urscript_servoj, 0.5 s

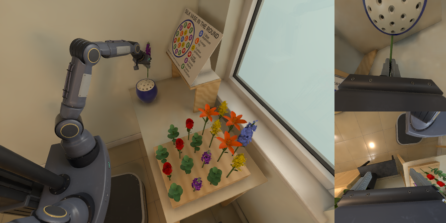R joints 35 -13 19 82 -15 104 -20, 282 -376 409, 0 0 -100, 0 100 0, 110. L joints 22 32 -34 71 7 37 7, 479 667 155, 32 36 -87, -85 52 -9, 5. Torso joints 518. Base. Camera 458 -298 806, 8 63 -77, 98 -20 -6
servoj([0.6023, -0.2292, 0.3396, 1.4332, -0.2697, 1.8214, -0.3481]) # right
rq_move(0) # right
servoj([0.3846, 0.5584, -0.5983, 1.2367, 0.1228, 0.6476, 0.1274]) # left
rq_move(244) # left
set_torso([0.518])
set_base([0.000, 0.000, 0.0000])

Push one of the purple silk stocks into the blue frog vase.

servoj([0.3857, 0.5541, -0.5913, 1.2761, 0.1241, 0.6125, 0.1149]) # left
rq_move(255) # left
set_base([0.000, 0.000, -0.0005])
